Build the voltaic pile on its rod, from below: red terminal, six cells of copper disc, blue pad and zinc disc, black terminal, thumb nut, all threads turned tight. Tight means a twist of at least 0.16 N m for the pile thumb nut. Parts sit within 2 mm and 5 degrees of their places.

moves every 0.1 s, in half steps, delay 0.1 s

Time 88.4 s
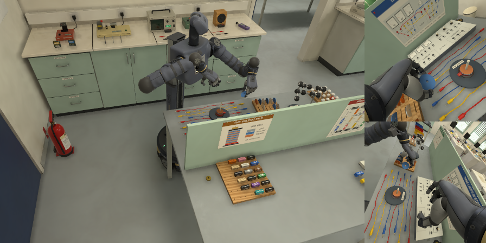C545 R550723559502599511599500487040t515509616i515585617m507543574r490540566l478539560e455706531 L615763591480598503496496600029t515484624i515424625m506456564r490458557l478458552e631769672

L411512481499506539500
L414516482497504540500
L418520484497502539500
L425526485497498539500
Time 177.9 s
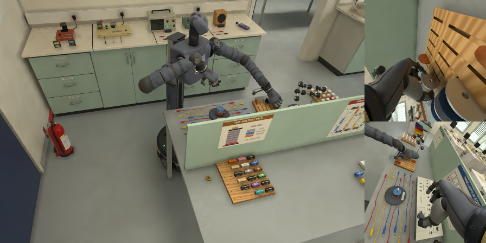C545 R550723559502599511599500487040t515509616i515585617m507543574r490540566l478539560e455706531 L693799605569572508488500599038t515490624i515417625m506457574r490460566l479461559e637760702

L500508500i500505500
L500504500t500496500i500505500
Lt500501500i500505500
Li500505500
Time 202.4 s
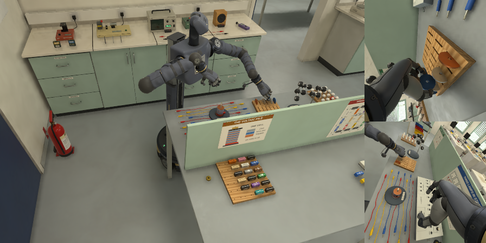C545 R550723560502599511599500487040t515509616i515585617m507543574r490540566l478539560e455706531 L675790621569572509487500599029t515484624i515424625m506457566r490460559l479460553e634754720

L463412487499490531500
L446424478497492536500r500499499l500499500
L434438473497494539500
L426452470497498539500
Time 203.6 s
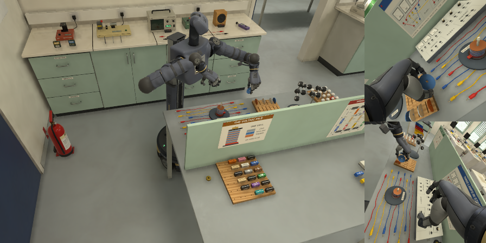C545 R550723559502599511599500487040t515509616i515585617m507543574r490540566l478539560e455706531 L627763603497600504491495599029t515484624i515424625m506456565r490459558l478459552e642751695

L410500463497508539500
L410504463497508539500
L410508463497508539500
L413512464497506539500
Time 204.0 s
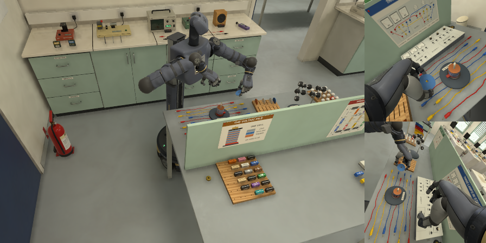C545 R550723559502599511599500487040t515509616i515585617m507543574r490540566l478539560e455706531 L607763595470595503498496600029t515484624i515424625m506456565r490459558l478459552e640757685

L416516465497504539500
L420522467497500539500
L426526470499498539500t499492499i501508499r500499500
L439532477498494538500
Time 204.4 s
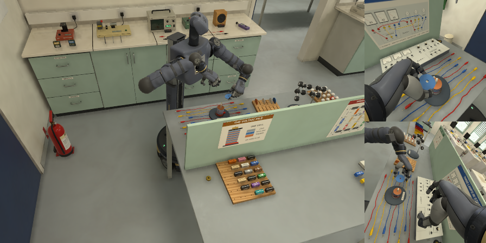C545 R550723559502599511599500487040t515509616i515585617m507543574r490540566l478539560e455706531 L588766588444583502501498600029t515484624i515424625m506456565r490459558l478459552e634766678

L456538483495490532500
L478538494496492521500
L495532503496496509500
L501520506499498503500
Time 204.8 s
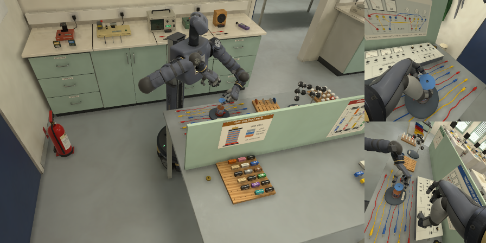C545 R550723559502599511599500487040t515509616i515585617m507543574r490540566l478539560e455706531 L580773585429570498497500600029t514484624i515424625m506456565r490458558l478459552e626777680

hold
L500500500
hold
hold
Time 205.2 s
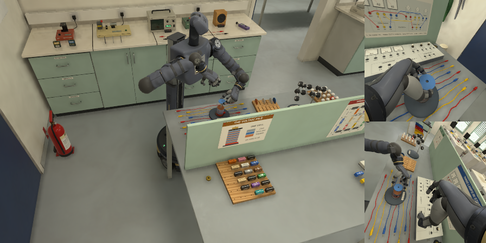C545 R550723559502599511599500487040t515509616i515585617m507543574r490540566l478539560e455706531 L580775585428570497496500600029t514484624i515424625m506456565r490458558l478459552e625778682

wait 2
L499504498
L496508497
L495510496
L497510495
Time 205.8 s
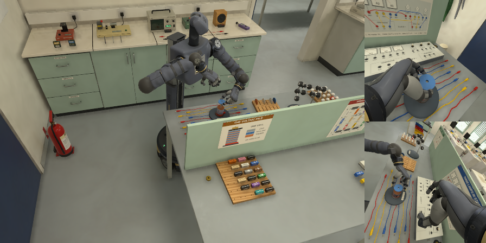C545 R550723559502599511599500487040t515509616i515585617m507543574r490540566l478539560e455706531 L579776585428570497496500600029t514484624i515424625m506456565r490458558l478459552e625779682

L499508498
L501504502
L501502502
hold
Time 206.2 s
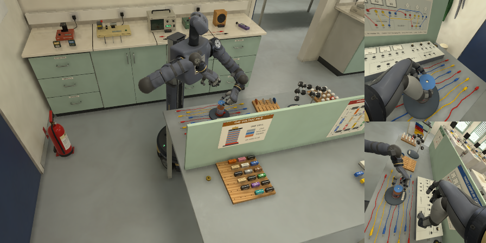C545 R550723559502599511599500487040t515509616i515585617m507543574r490540566l478539560e455706531 L579778585428570497496500600029t514484624i515424625m506456565r490458558l478459552e624779682

hold
Lt501492499
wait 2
L500508500
L500518500
L500532500
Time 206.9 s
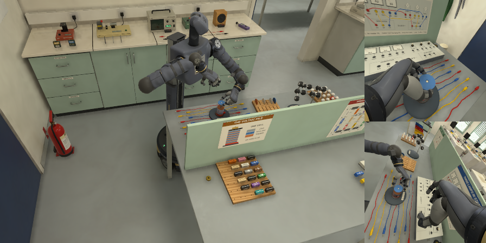C545 R550723559502599511599500487040t515509616i515585617m507543574r490540566l478539560e455706531 L579778584428570497496500600029t514484624i515424625m506456565r490458558l478459552e624779682

L500540500
L500536500
L499526503t501494499i501506499
L498514501t500498500i500502500
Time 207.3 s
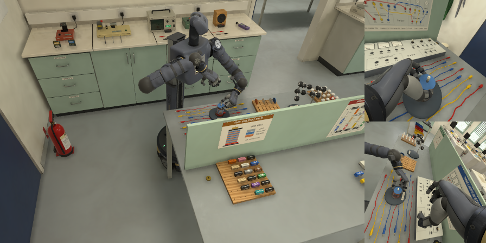C545 R550723559502599511599500487040t515509616i515585617m507543574r490540566l478539560e455706531 L579786584428570497496500600029t514484624i515424625m506456565r490458558l478459552e622782684

L500506500t500501500i500499500
Lt500502500i500498500
Lt500503500i500497500
Lt500504500i500496500
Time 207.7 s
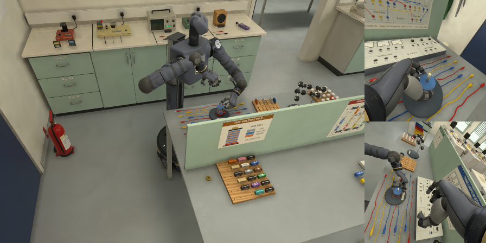C545 R550723559502599511599500487040t515509616i515585617m507543574r490540566l478539560e455706531 L579788585428570497496500600032t514486624i515423625m506456565r490458558l478459552e622782685

Lt500504500i500495500m500501504r500502503l500501502
Li500496500m500500506r500503504l501502505
L500498500t501501500m500501507r500503504
L500484500m500500506r500500505l500500503
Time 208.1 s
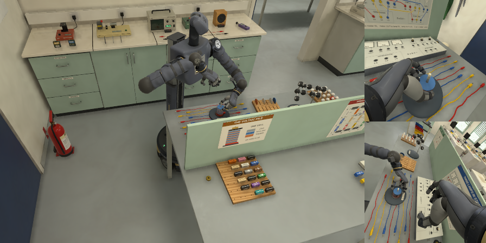C545 R550723559502599511599500487040t515509616i515585617m507543574r490540566l478539560e455706531 L579788585428570497496500600038t514490624i515418625m506456568r490460560l478460554e622782685

L500466500l500500502
L500436500r500499503l500500502
L504416503501502497500
L517420506501506486500
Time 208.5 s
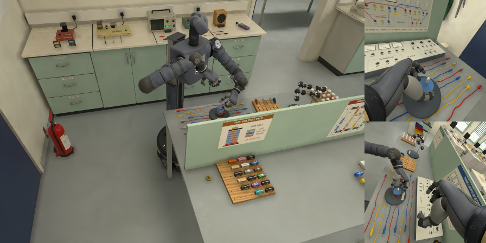C545 R550723559502599511599500487040t515509616i515585617m507543574r490540566l478539560e455706531 L579780585428570497496500600038t515490624i515417625m506457574r490460565l479460558e624780683

L532440512503510473500
L548458519504508466500
L558468525503504464500
L568476531502500462500
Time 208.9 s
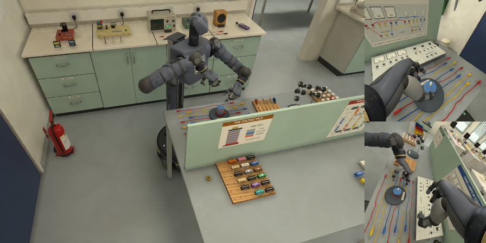C545 R550723559502599511599500487040t515509616i515585617m507543574r490540566l478539560e455706531 L586767587441581502501498600038t515490624i515417625m506456574r490460566l479460559e632769678

L571482533502498462500
L574486534502496462500
L576490533503496464500
L579494534503494464500
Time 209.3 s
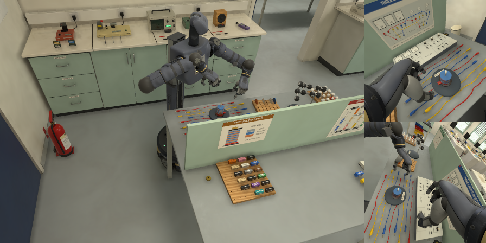C545 R550723560502599511599500487040t515509616i515585617m507543574r490540566l478539560e455706531 L602763594466594502498497600038t515490624i515417625m506456574r490460566l479460559e638760683

L579496534504492463500
L580500536504492463500
L580504536503492464500
L579506534503492464500
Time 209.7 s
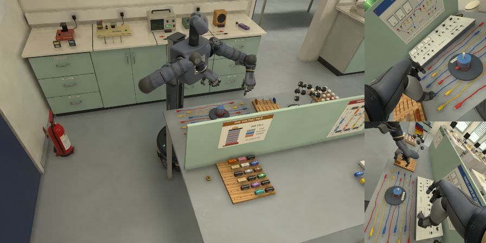C545 R550723559502599511599500487040t515509616i515585617m507543574r490540566l478539560e455706531 L620763601491600503492496600038t515490624i515417625m506456574r490460566l479460559e642753691

L579510534504492463500
L578514532506492462500
L576518533504492463500
L573524532504494463500
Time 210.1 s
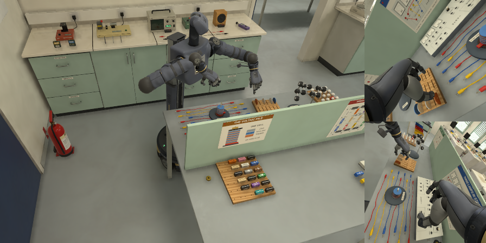C545 R550723559502599511599500487040t515509616i515585617m507543574r490540566l478539560e455706531 L638765609518598507485496599038t515490624i515417625m506456574r490460566l479460559e642749700

L572528531504496463500
L570534530504498463500
L566542527504502463500
L560554526504504463500
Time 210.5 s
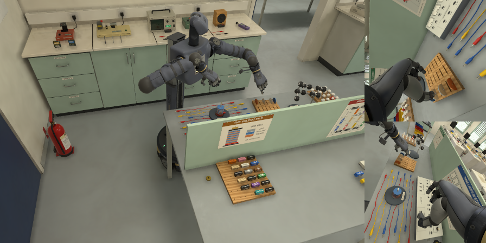C545 R550723559502599511599500487040t515509616i515585617m507543574r490540566l478539560e455706531 L655770615543590511481497598038t515490624i515417625m506456574r490460566l479460559e640749710

L552564523504506463500
L537572516501508469500
L521574509499510478500
L510562506500506488500
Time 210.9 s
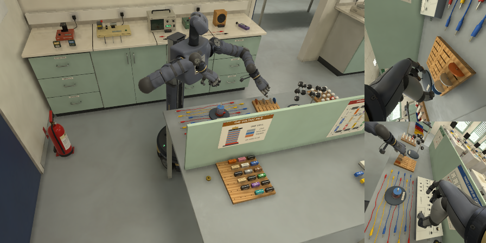C545 R550723560502599511599500487040t515509616i515585617m507543574r490540566l478539560e455706531 L667783620565576511485499599038t515490624i515417625m506456574r490460566l479460559e636752718

L501542502
L499520498499500498500
hold
hold
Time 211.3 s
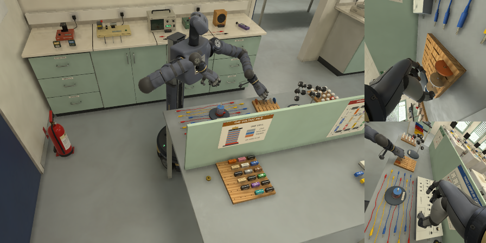C545 R550723559502599511599500487040t515509616i515585617m507543574r490540566l478539560e455706531 L668792620569572509487500599038t515490624i515417625m506456574r490460566l479460559e634755720

hold
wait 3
L500508500
L500518500
L500528500
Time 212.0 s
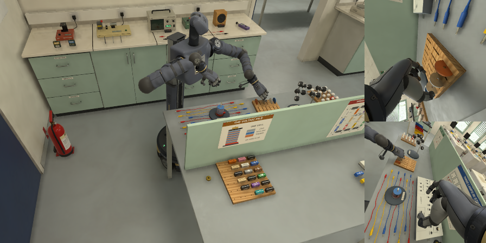C545 R550723559502599511599500487040t515509616i515585617m507543574r490540566l478539560e455706531 L668793620569572509487500599038t515490624i515417625m506456574r490460566l479460559e634756720

L500532500e497504499
L498530501e497504499
L500522500t500496500i500504500
L498516501t500495500i500505500
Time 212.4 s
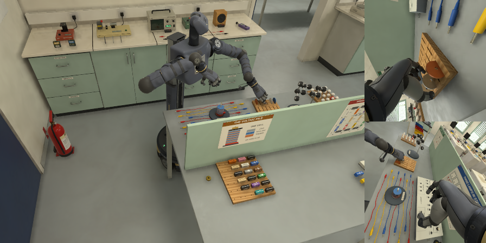C545 R550723559502599511599500487040t515509616i515585617m507543574r490540566l478539560e455706531 L668799620569572509487500599038t515490624i515417625m506456574r490460566l479460559e633757720

L500508500t500495500
Lt500496500i500505500
Lt500496500i500505500
Lt500501500i500502500
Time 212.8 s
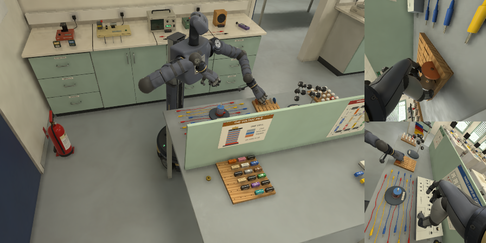C545 R550723559502599511599500487040t515509616i515585617m507543574r490540566l478539560e455706531 L668801620569572509487500599031t515486624i515422626m506456574r490460566l479460559e633758720

Lt500497500i500504500
Lt501493499i501507499m500500497r500500497l500500498
hold
Lt501492499i501508499m500500497l501500497
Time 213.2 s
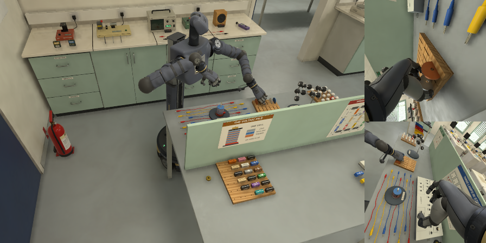C545 R550723559502599511599500487040t515509616i515585617m507543574r490540566l478539560e455706531 L668801620569572509487500599030t515485624i515423626m506456573r490460565l479460559e633758720

L500492500m500500497r500500497
L500482500m500500497l501499498
L501472502t500492499m500500497r500500497l500500498
L500464500
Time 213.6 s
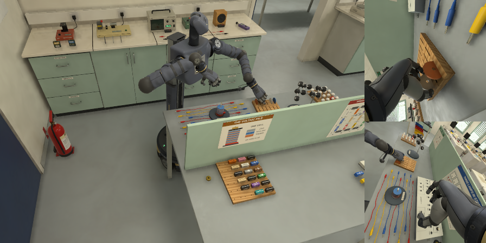C545 R550723559502599511599500487040t515509616i515585617m507543574r490540566l478539560e455706531 L668800620569572509487500599029t516484624i515424625m506456569r491460561l479460556e633757720

L497440499501500502500m500500497r499499498l500500498
L496416497500498504500
L483406494500494516500
L467410486499490531500m500499499r500499499l500499499
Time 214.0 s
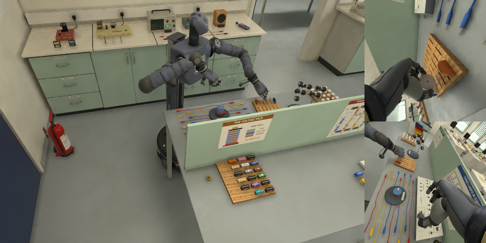C545 R550723559502599511599500487040t515509616i515585617m507543574r490540566l478539560e455706531 L668788620568573509487500599029t516484624i515424625m506456566r490459559l479460553e635753720

L451424477497490536500
L439438473497494539500
L430452470497498539500
L428460469497500539500
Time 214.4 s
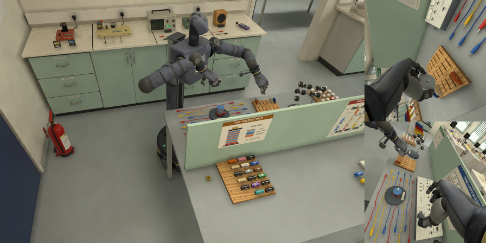C545 R550723559502599511599500487040t515509616i515585617m507543574r490540566l478539560e455706531 L657772616548587511481498598029t516484624i515424625m506455565r490458558l478459553e640749711

L425470469495504540500e511494455
L422476468495506540500
L420480467495506540500
L419484465495508540500
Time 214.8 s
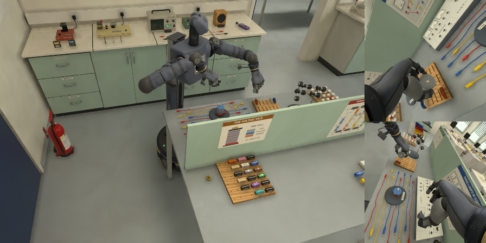C545 R550723559502599511599500487040t515509616i515585617m507543574r490540566l478539560e455706531 L640765610522597507485496599029t516484624i515424625m506455565r490458558l478459553e642749702

L418488464497508539500
L418492464496508537500
L418496464496508537500
L418502464497508539500
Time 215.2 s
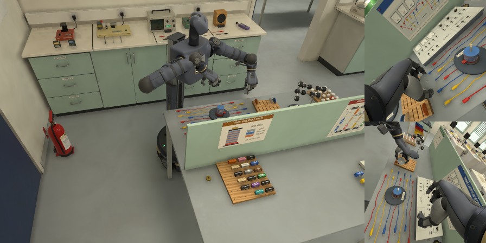C545 R550723559502599511599500487040t515509616i515585617m507543574r490540566l478539560e455706531 L621763602494600503492496600029t516484624i515424625m506455565r490458558l478459553e642752691

L418504464497508539500
L419508465497508539500
L420512464498506538500
L423516465499504539500
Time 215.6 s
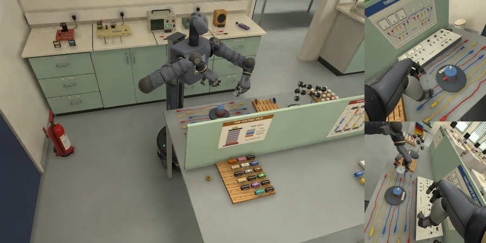C545 R550723559502599511599500487040t515509616i515585617m507543574r490540566l478539560e455706531 L602763594467594503499497600029t516484624i515424625m506455565r490458558l478459553e639759683

L427520468497502540500
L431526472497498539500
L444532479496494537500
L460536486495490532500
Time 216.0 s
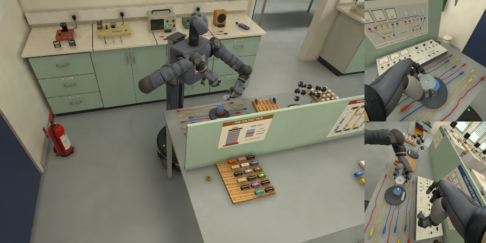C545 R550723559502599511599500487040t515509616i515585617m507543574r490540566l478539560e455706531 L586767587441581502501498600029t515484624i515424625m506455565r490458558l478459553e632769677

L479536496497492523500
L495532503499496510500
L502520503499498503500
hold
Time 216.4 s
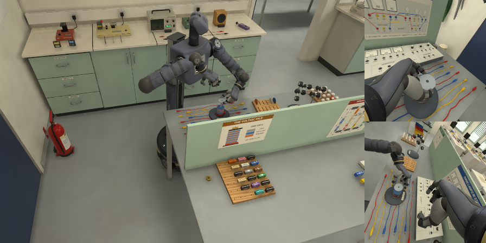C545 R550723559502599511599500487040t515509616i515585617m507543574r490540566l478539560e455706531 L580774585428570497496500600029t515484624i515424625m506455565r490458558l478459553e626778681

hold
hold
hold
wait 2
L503500501499500503500
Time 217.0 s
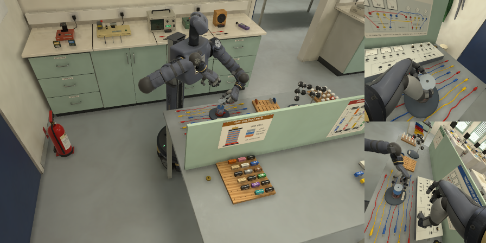C545 R550723559502599511599500487040t515509616i515585617m507543574r490540566l478539560e455706531 L580775585428570497496500600029t515484624i515424625m506455565r490458558l478459553e625778682

L503500501499500507500
L504502503500500512500
L505502502499500514500
L505504502499500514500
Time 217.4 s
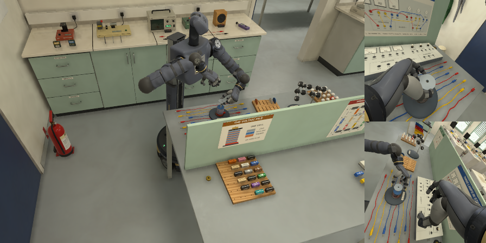C545 R550723559502599511599500487040t515509616i515585617m507543574r490540566l478539560e455706531 L580775585424565497496500600029t515484624i515424625m506455565r490458558l478459553e625779683

L504504503499500514500
L503502501501500513500
L501502502500500509500
L499504498500500504500
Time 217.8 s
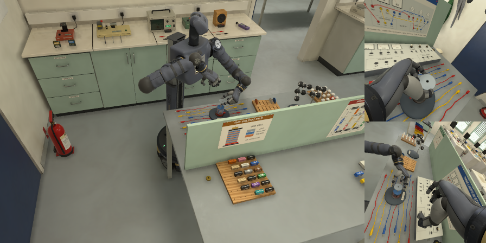C545 R550723559502599511599500487040t515509616i515585617m507543574r490540566l478539560e455706531 L581775586418557497496500600029t515484624i515424625m506455565r490458558l478459553e623781685

L496508497
L495508496
L495508496
L497508499
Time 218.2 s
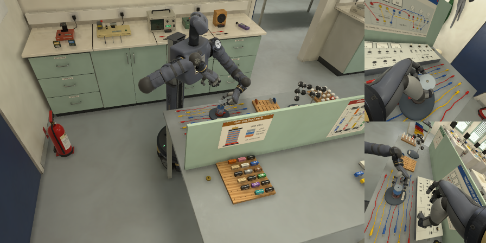C545 R550723559502599511599500487040t515509616i515585617m507543574r490540566l478539560e455706531 L580777585417556497496500600029t515484624i515424625m506455565r490458558l478459553e622782685

L500506500
L501504502
hold
hold
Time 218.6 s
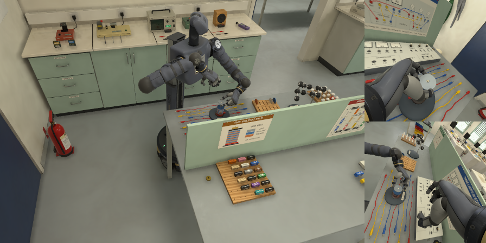C545 R550723559502599511599500487040t515509616i515585617m507543574r490540566l478539560e455706531 L580778585417556497496500600029t515483624i515424625m506455565r490458558l478459553e621783685

hold
hold
L501492502
L503484501
L508480498
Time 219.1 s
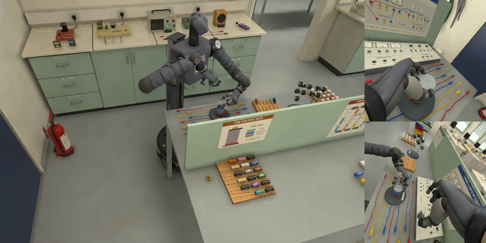C545 R550723559502599511599500487040t515509616i515585617m507543574r490540566l478539560e455706531 L580777585417556497496500600029t515483624i515424626m506455565r490458558l478459553e621783685

L515482494
L529488486
L540494482
L539496483
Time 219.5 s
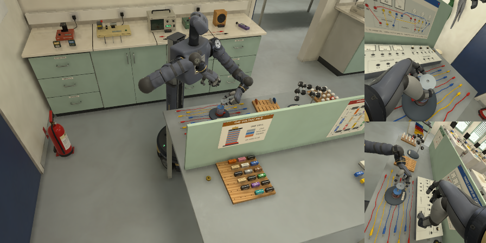C545 R550723559502599511599500487040t515509616i515585617m507543574r490540566l478539560e455706531 L585774583417556497496500600029t515483624i515424626m506455565r490458558l478459553e623781683

L532496487
L518498492
hold
hold
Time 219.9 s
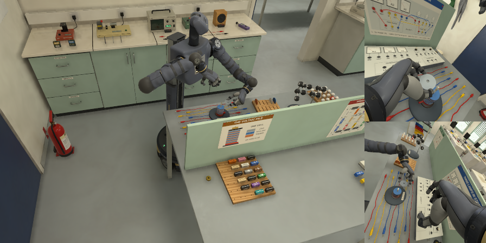C545 R550723559502599511599500487040t515509616i515585617m507543574r490540566l478539560e455706531 L590774580417556497496500600029t515483624i515424626m506455565r490458558l478459553e625779680

hold
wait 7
L493500504500500496500
L483500507500500491500
L475500512500500488500
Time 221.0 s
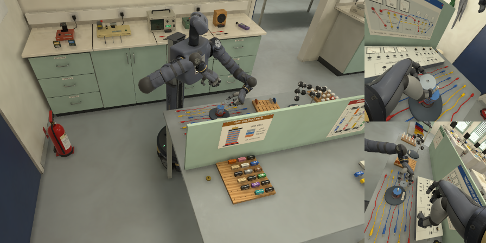C545 R550723559502599511599500487040t515509616i515585617m507543574r490540566l478539560e455706531 L589774581419558497496500600029t515483624i515424626m506455565r490458558l478459553e625779680

L469502515501500486500
L469502515500500484500
L471500514500500484500
L475500512501500486500
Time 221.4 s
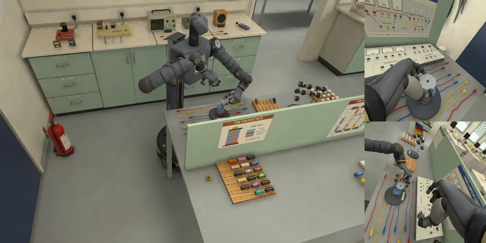C545 R550723559502599511599500487040t515509616i515585617m507543574r490540566l478539560e455706531 L583775584425566497496500600029t515483624i515424626m506455565r490458558l478459553e625778682

L478502510501500490500
L486504503
L492508498
L497510495
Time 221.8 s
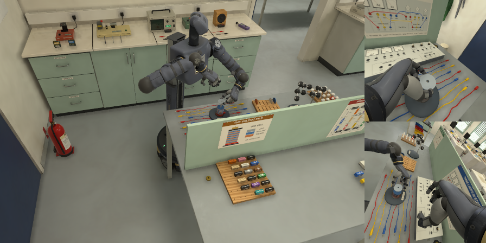C545 R550723559502599511599500487040t515509616i515585617m507543574r490540566l478539560e455706531 L580775585429571497496500600029t515483624i515424626m506455565r490458558l478459553e626778682

L497512495
L499508498
L501504502499500498500
L501502502
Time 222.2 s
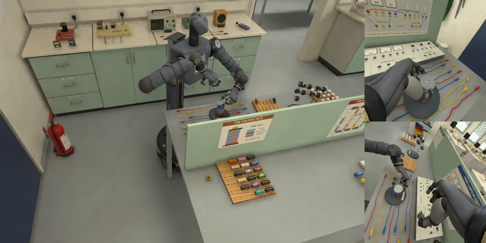C545 R550723559502599511599500487040t515509616i515585617m507543574r490540566l478539560e455706531 L579777585429571497496500600029t515483624i515424625m506455565r490458558l478459553e625779682

hold
hold
hold
hold
L500492500
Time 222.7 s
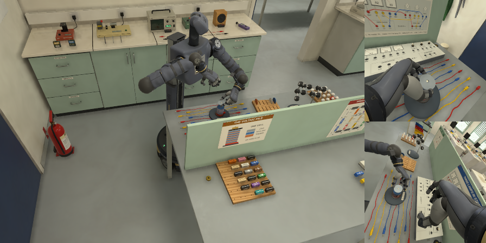C545 R550723559502599511599500487040t515509616i515585617m507543574r490540566l478539560e455706531 L579778585430571497496500600029t515483624i515424625m506455565r490458558l478459553e625779682

L500484500
L506480499
L515482498
L531488498
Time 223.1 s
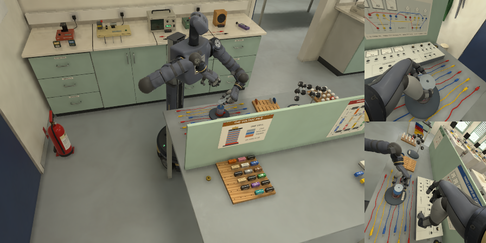C545 R550723559502599511599500487040t515509616i515585617m507543574r490540566l478539560e455706531 L580775584430571497496500600029t515483624i515424625m506455565r490458558l478459553e626778681

L545494498
L544496496
L535498497
L518498499
